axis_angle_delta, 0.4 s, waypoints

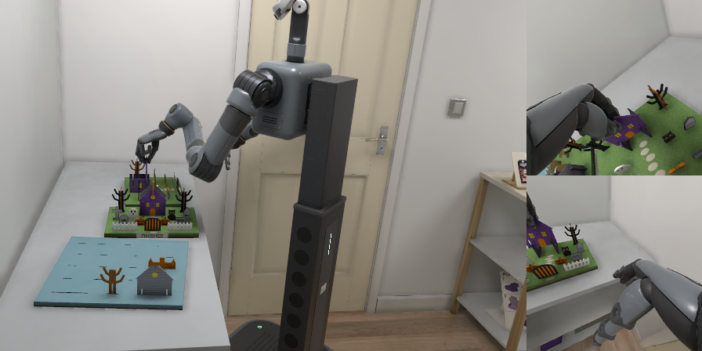R 430 -110 78, -10 52 -85, 99 2 -10, 96, tips 17 -13 122, 29 106 123, 6 107 125, -18 107 121. L 541 194 141, 5 4 -100, -73 -69 -6, 0, tips 16 -41 123, 24 -55 124, 6 -54 124, -14 -43 57. Base. Camera -810 1639 764, 47 -82 -32, -85 -52 9

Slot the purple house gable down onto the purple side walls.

right position: 0.0 0.0 0.0; rotation: -0.85 -0.14 -0.51 0.1; thumb: 0.0 0.0 0.0
left position: 0.0 0.0 -1.3; rotation: -0.58 0.76 -0.29 0.1; gripper: 0.0; thumb: 0.4 -2.7 -1.3; index: -0.1 1.4 -0.6; middle: 0.0 1.2 -0.6; ring: 0.0 0.0 0.0
base: 0.0 0.0 0.0
